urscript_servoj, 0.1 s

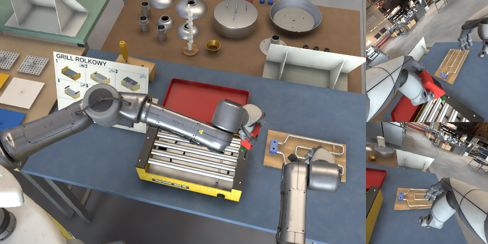R joints 65 77 -67 87 84 -44 38, 750 -465 250, 3 26 -97, 100 -10 0, 49, tips 13 18 134, 25 83 135, 6 84 135, -11 84 131. L joints 105 -1 -85 53 69 -69 76, 717 -271 311, 1 0 -100, -99 13 -1, 36, tips 14 -24 134, 25 -76 135, 6 -76 135, -11 -47 60. Torso joints 757. Base. Camera 146 -482 1280, 41 36 -84, 61 -79 -4
servoj([1.1308, 1.3465, -1.1678, 1.5127, 1.4712, -0.7723, 0.6660]) # right
rq_move(133) # right
set_thumb([0.013, 0.018, 0.134]) # right
set_index([0.025, 0.083, 0.135]) # right
set_middle([0.006, 0.084, 0.135]) # right
set_ring([-0.011, 0.084, 0.131]) # right
servoj([1.8274, -0.0248, -1.4781, 0.9312, 1.2090, -1.2071, 1.3207]) # left
rq_move(167) # left
set_thumb([0.014, -0.024, 0.134]) # left
set_index([0.025, -0.076, 0.135]) # left
set_middle([0.006, -0.076, 0.135]) # left
set_ring([-0.011, -0.047, 0.060]) # left
set_torso([0.757])
set_base([0.000, 0.000, 0.0000])

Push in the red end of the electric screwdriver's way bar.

servoj([1.1323, 1.3445, -1.1675, 1.5085, 1.4740, -0.7743, 0.6624]) # right
set_thumb([0.014, 0.018, 0.134]) # right
set_middle([0.006, 0.083, 0.136]) # right
servoj([1.8376, -0.0280, -1.5129, 0.9268, 1.2414, -1.1865, 1.3270]) # left
rq_move(204) # left
set_thumb([0.017, -0.062, 0.121]) # left
set_index([0.024, -0.058, 0.130]) # left
set_middle([0.006, -0.058, 0.128]) # left
set_ring([-0.011, -0.046, 0.060]) # left
set_base([0.000, 0.000, -0.0001])
